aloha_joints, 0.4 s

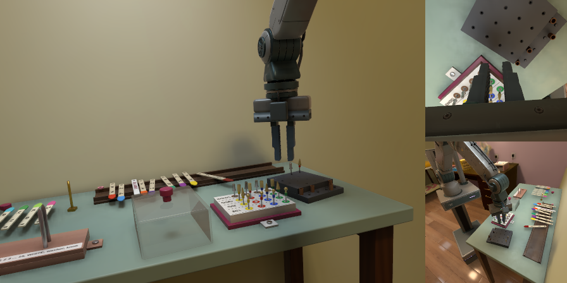R joints -8 44 8 87 -7 50 33, 625 133 91, 0 0 -100, -25 -97 0, 15. Torso joints 561. Camera -25 176 232, 97 16 -16, 15 -99 -8
[-0.139, 0.761, 0.140, 1.510, -0.126, 0.881, 0.573, 0.14, 0.561]

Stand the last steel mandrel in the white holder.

[-0.095, 0.941, 0.155, 1.173, -0.148, 1.038, 0.416, 0.14, 0.561]
